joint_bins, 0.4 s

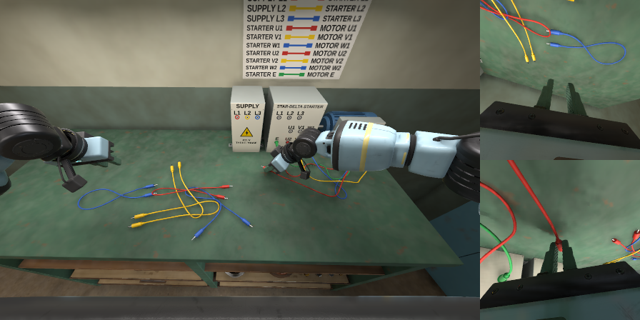R joints 113 33 -111 87 92 -38 -1, 603 -113 864, 29 41 -86, -80 59 2, 10. L joints 95 74 -65 123 64 -83 60, 499 378 1008, 49 9 -87, -20 98 -1, 25. Torso joints 435. Base. Head 0 46. Camera 179 0 1347, 70 0 -72, 0 -100 0

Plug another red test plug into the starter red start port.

160 148 121 173 100 113 204 0 128 128 128 128 128 128 128 59 128 128 128 128 128 128
